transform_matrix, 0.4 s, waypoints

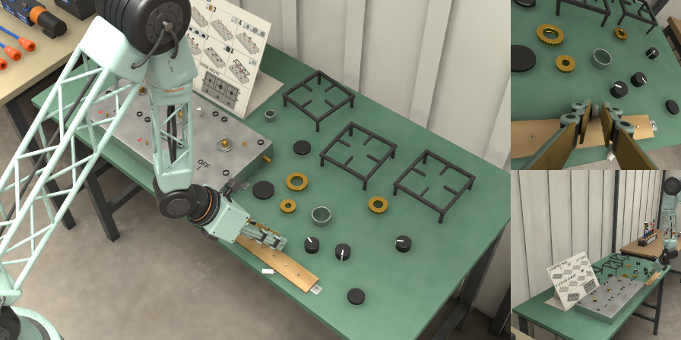R 669 -165 35, 51 -36 -78, -22 -93 29, 21. Camera 22 -810 1435, 43 46 -78, 67 -74 -6
matrix: 0.835 -0.219 0.506 0.669 -0.024 -0.931 -0.364 -0.165 0.550 0.291 -0.782 0.035; gripper: 0.021

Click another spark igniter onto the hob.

matrix: 0.835 -0.219 0.505 0.670 -0.024 -0.931 -0.364 -0.166 0.550 0.292 -0.783 0.035; gripper: 0.000
